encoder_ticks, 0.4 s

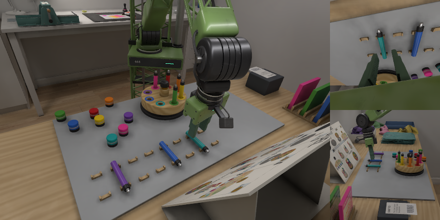R joints -13 49 76 0 66 153, 948 204 67, -18 -4 -98, 63 -77 -9, 34. Torso joints 575. Base. Camera 1386 93 442, -82 3 -57, -1 100 6
1902,2609,2909,2052,2797,3793,34,575,0,0,2048

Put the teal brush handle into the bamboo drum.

1875,2651,2843,1987,2889,3913,34,575,0,0,2048
